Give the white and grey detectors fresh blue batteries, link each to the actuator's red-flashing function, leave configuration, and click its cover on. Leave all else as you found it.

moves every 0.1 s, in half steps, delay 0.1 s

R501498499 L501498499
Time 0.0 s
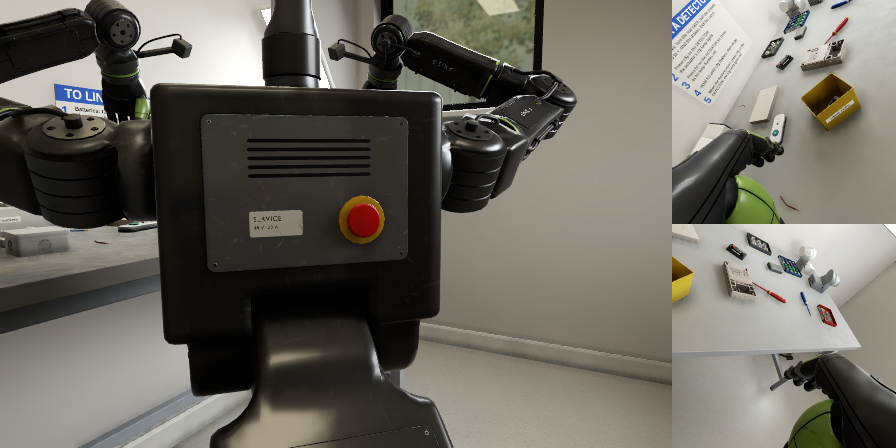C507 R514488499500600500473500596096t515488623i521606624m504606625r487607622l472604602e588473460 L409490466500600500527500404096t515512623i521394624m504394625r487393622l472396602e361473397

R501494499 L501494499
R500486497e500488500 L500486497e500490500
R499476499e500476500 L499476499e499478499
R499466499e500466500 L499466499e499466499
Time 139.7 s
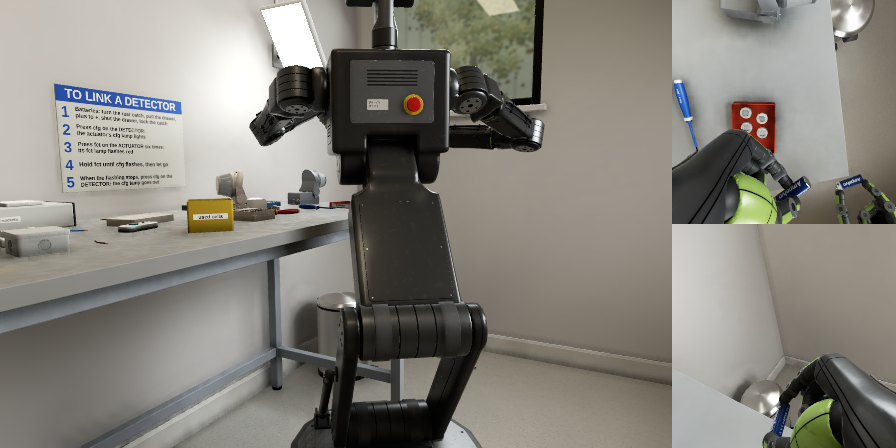C507 R547505687432571519528500596019t515523625i515571625m507544567r490542560l478540554e636475613 L513486677591542498542409499001t516464624i516441625m506455562r490457556l478458551e438467613

B476503568
B474503572
B472504575
B472504577
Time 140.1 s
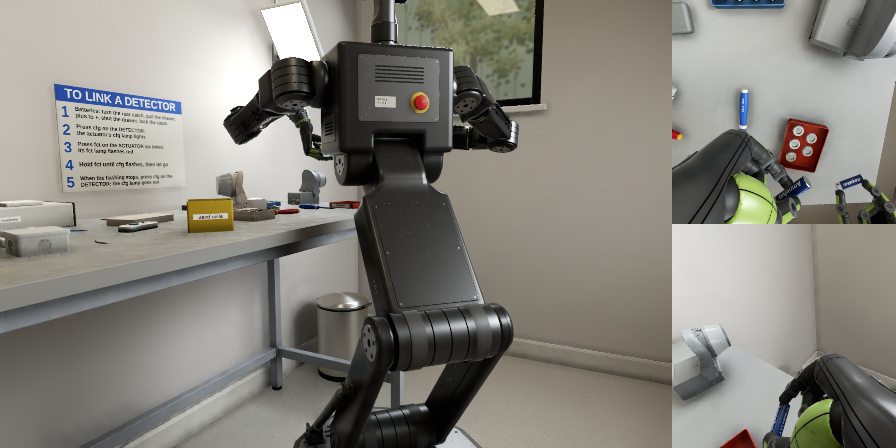C507 R522506679430571507510500600019t515523625i515571625m507544567r490542560l478540554e624475621 L489486662590542514541409507001t516464624i516441625m506455562r490457556l478458551e429467589

B472504578
B472504577
B473504575
B474503571
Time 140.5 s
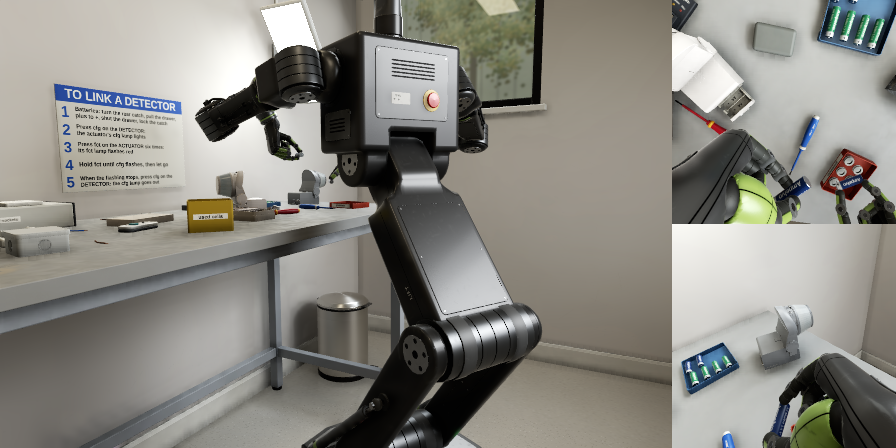C507 R487505657431571488483500599019t515523625i515571625m507544567r490542560l478540554e598475630 L460486633583542538538409517001t516464624i516441625m506455562r490457556l478458551e421467542

B476503565
B479503558
B482503551
B485502543
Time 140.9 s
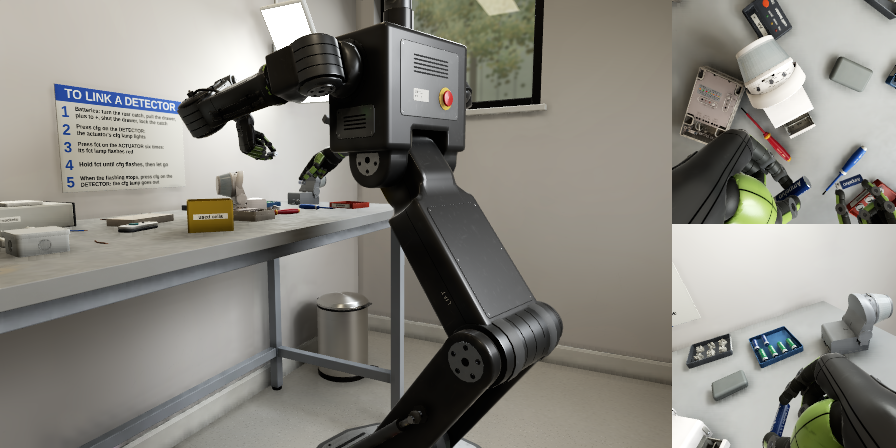C507 R468505639434571476466500594019t515523625i515571625m507544567r490542560l478540554e585475631 L446485611575542552535409524001t516464624i516441625m506455562r490457556l478458551e423467519

B488502533
B492502523
B495501513
hold
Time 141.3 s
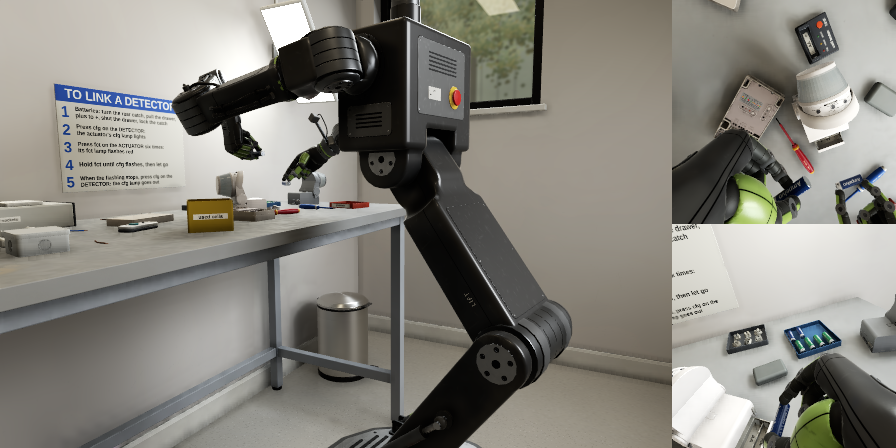C507 R458505627437571469456500590019t515523625i515571625m507544567r490542560l478540554e575475631 L439485596569542559532409527001t516464624i516441625m506455562r490457556l478458551e426467502

hold
hold
hold
hold
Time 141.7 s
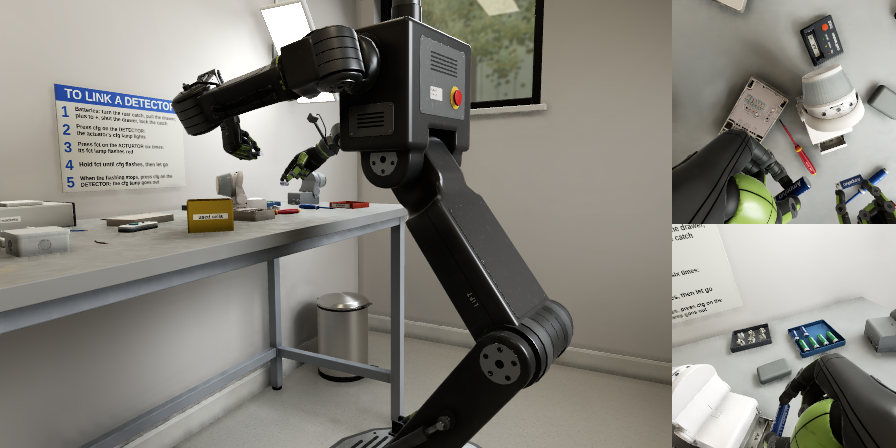C507 R457506626437571468455500589019t515523625i515571625m507544567r490542560l478540554e575475631 L439486595568542560532409528001t516464624i516441625m506455562r490457556l478458551e427467501

hold
R504520499 L507512502500502500500
R508544503500502500500 L513524507500504500500
R510548504 L508518506
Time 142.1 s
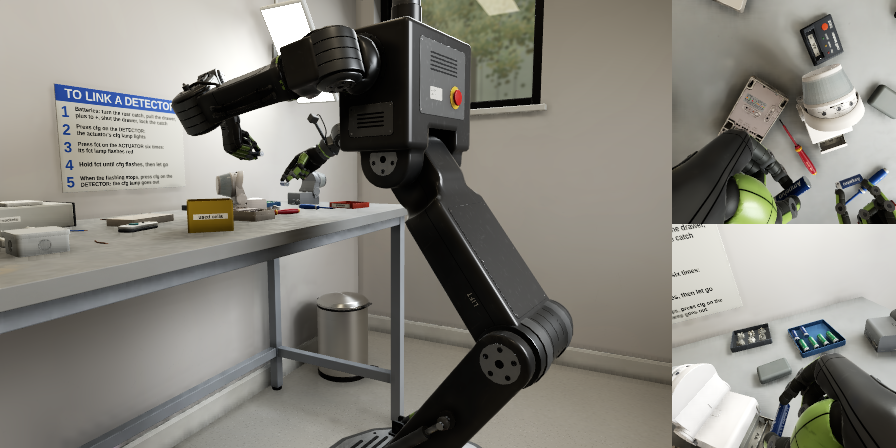C507 R458507626437571469455500589019t515523625i515571625m507544567r490542560l478540554e575476631 L439487595569542559532409528001t516464624i516441625m506455562r490457556l478458551e427467501

R508540503501502501500 L503506500
R506522500501502501500
hold
R500498497
